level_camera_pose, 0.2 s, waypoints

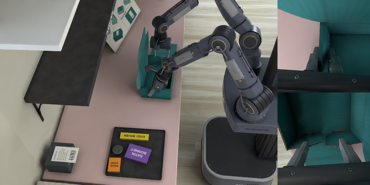R 26 1327 1300, 0 100 0, -98 0 20, 63. L -40 1367 1072, -47 88 -5, 20 16 97, 18. Base. Camera 1412, -6 78 62, 100 7 0
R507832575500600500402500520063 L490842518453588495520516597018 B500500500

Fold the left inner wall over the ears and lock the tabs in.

R507835575500600500402500520062 L490842518452588492519519596009
